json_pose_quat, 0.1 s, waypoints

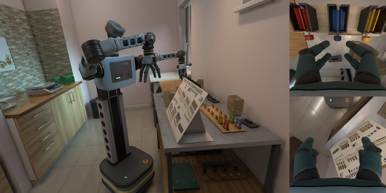R 411 -18 320, 0 0 -100, 0 100 0, 112, tips 19 -66 131, 19 66 131, -19 66 131, -19 -66 131. L 272 595 193, 4 4 -100, 71 -71 0, 38, tips 19 27 131, 19 -27 131, -19 -26 131, -19 26 131. Base. Camera 1021 -686 494, -68 67 -30, 72 69 -9
{"right": {"position": [0.411, -0.018, 0.320], "rotation": [0.001, 0.000, -1.000, 0.001], "gripper": 0.112, "thumb": [0.019, -0.066, 0.131], "index": [0.019, 0.066, 0.131], "middle": [-0.019, 0.066, 0.131], "ring": [-0.019, -0.066, 0.131]}, "left": {"position": [0.272, 0.595, 0.193], "rotation": [0.012, -0.924, -0.382, -0.029], "gripper": 0.038, "thumb": [0.019, 0.027, 0.131], "index": [0.019, -0.027, 0.131], "middle": [-0.019, -0.026, 0.131], "ring": [-0.019, 0.026, 0.131]}, "base": [0.000, 0.000, 0.000]}

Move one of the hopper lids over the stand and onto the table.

{"right": {"position": [0.411, -0.017, 0.321], "rotation": [0.001, -0.001, -1.000, 0.001]}, "left": {"position": [0.272, 0.595, 0.211], "rotation": [0.011, -0.924, -0.382, -0.023], "gripper": 0.037}}
